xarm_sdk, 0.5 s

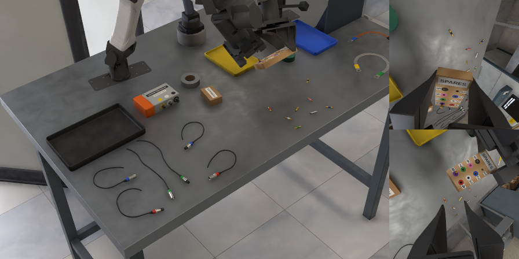R 384 -23 162, 12 50 -86, 13 85 51, 37. L 364 131 112, 53 -14 -84, 84 -5 54, 60. Camera 1424 -741 1012, -66 34 -67, 49 87 -5
right.set_servo_cartesian([384.4, -22.7, 161.5, 149.2, 2.2, 170.2])
right.set_gripper_position(416)
left.set_servo_cartesian([363.5, 130.7, 112.2, 147.0, 5.1, 83.2])
left.set_gripper_position(676)

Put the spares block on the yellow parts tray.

right.set_servo_cartesian([393.3, -68.4, 170.0, 152.6, 21.1, 177.9])
right.set_gripper_position(849)
left.set_servo_cartesian([331.5, 111.2, 103.7, 156.3, 3.8, 67.2])
left.set_gripper_position(624)
